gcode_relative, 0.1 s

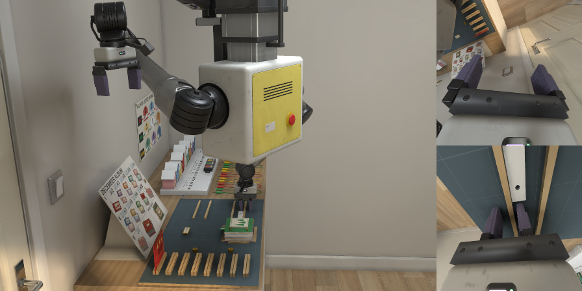R 323 -392 22, 0 0 -100, 84 54 0, 29. L 140 391 671, -3 -1 -100, -1 100 -1, 94. Base. Camera -829 1178 855, 61 -74 -27, -78 -63 -3

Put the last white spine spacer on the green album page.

T1 G91 G1 X-4.0 Y5.1 Z0.2
